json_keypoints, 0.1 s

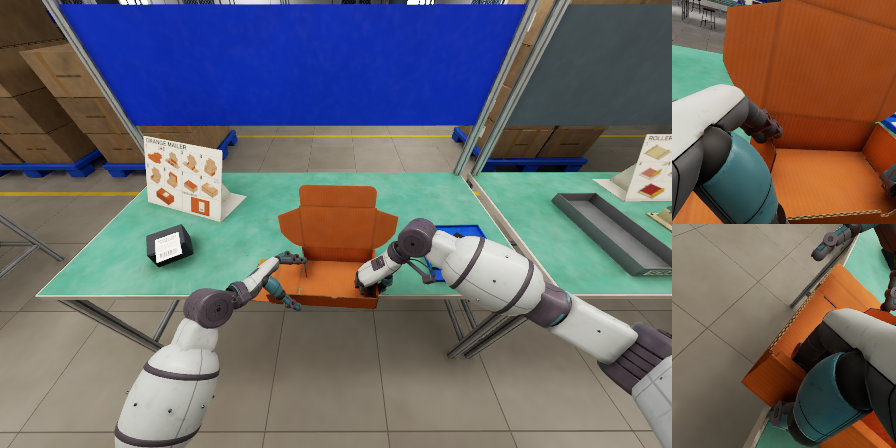R 529 -125 31, 6 -14 -99, -9 99 -14, 3, tips 23 47 152, 29 72 153, 7 69 151. L 532 112 78, 10 -74 -66, -99 -2 -12, 119, tips 21 18 149, 29 -130 153, 6 -136 152. Base. Head 0 45. Camera 171 0 691, 71 0 -71, 0 -100 0
{"right": {"points": [521.5, -108.6, 149.4, 530.2, -136.1, 32.3, 528.2, -113.7, 29.1], "thumb": [23.0, 47.4, 151.9], "index": [29.0, 72.2, 152.7], "middle": [6.9, 68.8, 150.8]}, "left": {"points": [521.0, 201.2, 157.9, 463.5, 110.7, 70.0, 601.4, 113.5, 86.7], "thumb": [21.4, 18.5, 149.3], "index": [29.4, -129.7, 153.4], "middle": [6.0, -135.6, 151.5]}, "base": [0.0, 0.0, 0.000], "head": [-0.002, 0.785]}

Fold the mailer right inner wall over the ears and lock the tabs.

{"right": {"points": [520.6, -108.5, 149.1, 530.4, -134.5, 32.0, 528.5, -114.8, 29.1], "thumb": [20.2, 75.4, 139.5], "index": [29.1, 56.7, 146.7], "middle": [7.1, 58.9, 145.0]}, "left": {"points": [526.6, 201.5, 157.9, 466.0, 113.0, 70.0, 603.9, 111.0, 86.7], "thumb": [21.4, 20.5, 148.3], "index": [30.4, -137.7, 149.4], "middle": [6.0, -136.6, 150.5]}, "base": [0.1, 0.0, 0.000]}
